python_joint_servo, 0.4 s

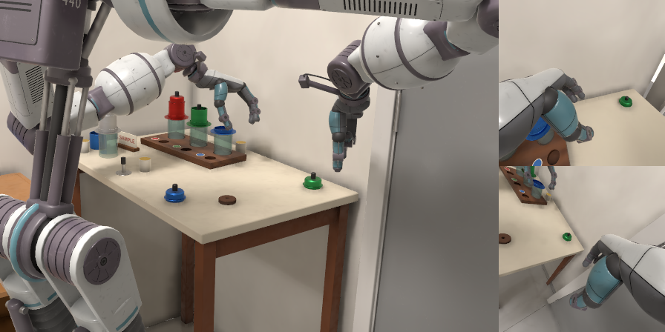R joints 108 79 -124 134 36 -45 61, 495 -294 175, 0 0 -100, 96 29 0, 50, tips 21 9 153, 21 106 155, 9 54 93. L joints 37 23 -16 98 53 -69 10, 723 112 155, -7 -46 -88, -94 32 -9, 73, tips 22 -13 153, 33 -106 155, 9 -107 154. Torso joints 542. Base. Camera -803 -813 581, 82 48 -30, 51 -86 4
right.servo_j([1.889, 1.384, -2.161, 2.337, 0.629, -0.785, 1.059])
right.gripper.move(0.050)
right.move_thumb(0.021, 0.009, 0.153)
right.move_index(0.021, 0.106, 0.155)
right.move_middle(0.009, 0.054, 0.093)
left.servo_j([0.641, 0.407, -0.281, 1.706, 0.921, -1.210, 0.166])
left.gripper.move(0.073)
left.move_thumb(0.022, -0.013, 0.153)
left.move_index(0.033, -0.106, 0.155)
left.move_middle(0.009, -0.107, 0.154)
torso.move(0.542)
base.move(0.000, 0.000, 0.000)

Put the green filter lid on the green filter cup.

right.servo_j([1.889, 1.384, -2.161, 2.336, 0.629, -0.784, 1.060])
right.move_thumb(0.021, 0.010, 0.153)
right.move_index(0.021, 0.105, 0.155)
left.servo_j([0.706, 0.322, -0.474, 1.688, 0.735, -1.220, 0.136])
left.move_thumb(0.021, -0.011, 0.153)
left.move_index(0.033, -0.105, 0.155)
left.move_middle(0.010, -0.105, 0.154)
